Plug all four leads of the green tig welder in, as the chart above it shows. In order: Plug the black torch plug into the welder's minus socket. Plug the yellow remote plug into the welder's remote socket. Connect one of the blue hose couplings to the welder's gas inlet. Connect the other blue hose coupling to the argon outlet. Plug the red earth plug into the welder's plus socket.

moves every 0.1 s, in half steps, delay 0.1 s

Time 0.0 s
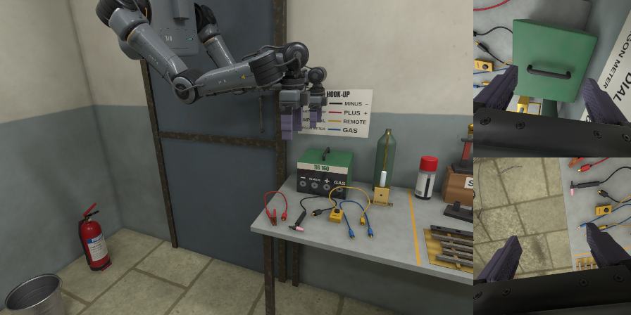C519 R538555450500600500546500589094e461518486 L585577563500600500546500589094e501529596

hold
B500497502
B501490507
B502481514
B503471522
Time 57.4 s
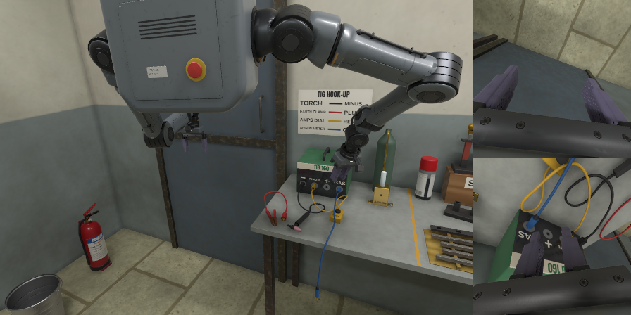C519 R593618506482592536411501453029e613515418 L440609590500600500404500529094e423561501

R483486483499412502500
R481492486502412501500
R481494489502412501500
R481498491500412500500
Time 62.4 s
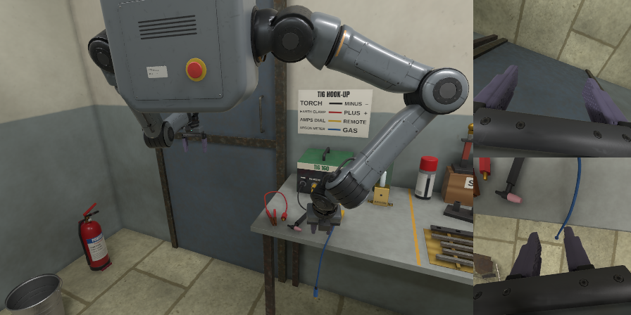C519 R560638441513583554597500478035e602533408 L440609590500600500404500528094e423561501

R474566451544522487500e373620430
R477564461538518488500e366586403
R485562462532516486500e357562404
R490556470524514488500e360550431
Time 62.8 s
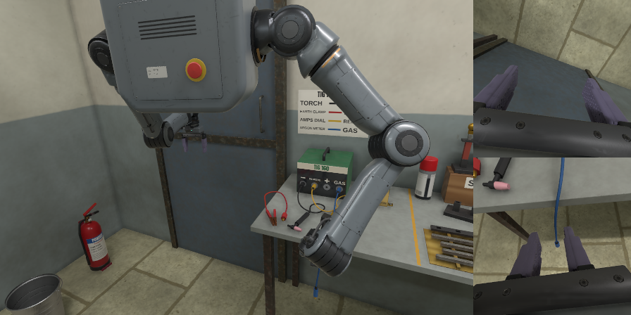C519 R556652431529562573593501463035e574554390 L440609589500600500404500528094e423561501

R489548477520510490500e368542461
R495544486517508490500e367540485
R495536489512506494500e378534505
R494524491508506496500e399524516
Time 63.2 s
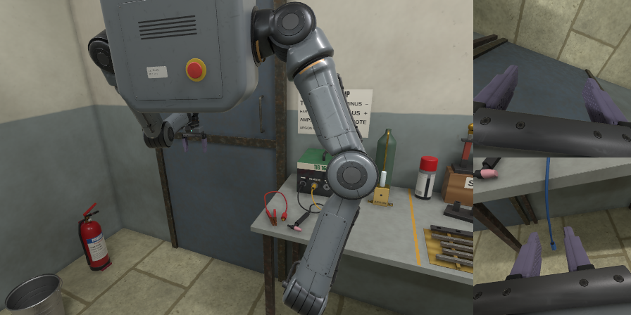C519 R555662427539548579590500456035e546562386 L440609589500600500404500529094e423561501

R499512494
hold
hold
hold
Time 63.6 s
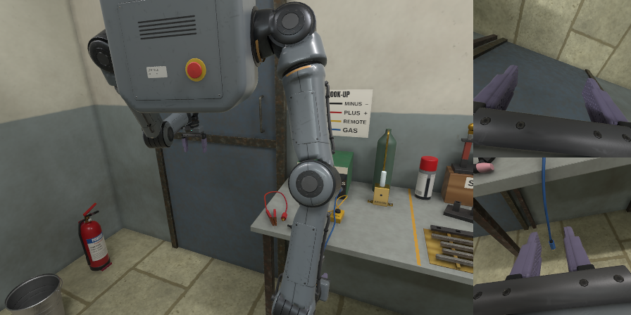C519 R554664426541545579589500454035e539564387 L440609589500600500404500529094e423561501

hold
hold
R500504500e500504500 L500504500
R500514500e500514500 L500514500e500514500
